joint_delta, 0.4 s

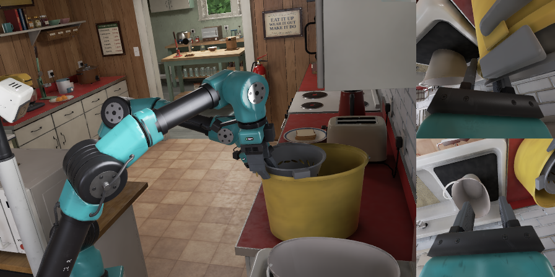R joints -28 29 59 -16 94 50, 630 -134 425, 11 9 -99, 41 90 12, 50. L joints -21 29 86 -18 42 -40, 711 107 267, 45 -27 -85, 84 44 31, 32. Camera 450 -1004 824, 6 94 -35, 99 -11 -12

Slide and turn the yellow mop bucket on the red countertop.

R481568440511481575500 L552454518629526231468
